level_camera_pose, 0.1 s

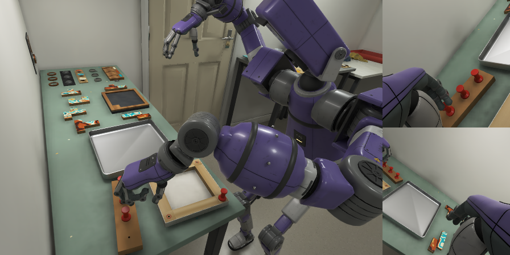R -10 204 823, 0 100 0, -85 0 -52, 96, tips 15 -12 123, 21 106 124, 4 106 125, -13 107 122. L -68 407 332, 0 100 1, 100 0 5, 37, tips 15 -21 124, 24 -73 125, 6 -73 125, -10 -40 66. Base. Camera 481, 5 53 85, 100 -10 0
R498551456500600500415500448096t500500500i500500500m500500500r500500500 L483602333500600501600500505037t500500500i500500500m500500500r500500500 B500500500

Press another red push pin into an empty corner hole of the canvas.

L475602330500600500600500505037
